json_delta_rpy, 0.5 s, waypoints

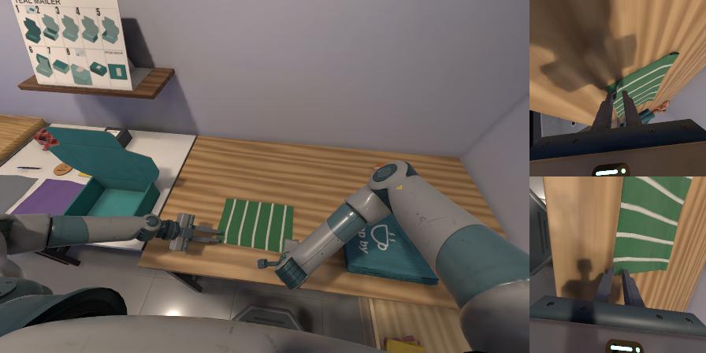R 407 -40 830, 49 -1 -87, 87 -2 49, 22. L 425 253 835, 26 -69 -67, 92 -3 38, 22. Base. Head 8 52. Camera 129 13 1649, 61 9 -79, 14 -99 0

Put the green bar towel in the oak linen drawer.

{"right": {"position": {"x": -12.9, "y": -0.7, "z": 18.7}, "rotation": {"roll": 0.6, "pitch": 7.1, "yaw": -1.3}, "grip": 0.25}, "left": {"position": {"x": -13.5, "y": 1.8, "z": 18.6}, "rotation": {"roll": 2.6, "pitch": 6.3, "yaw": -0.4}, "grip": 0.23}, "base": {"forward": -0.1, "left": 0.1, "turn_left": 0.0}}
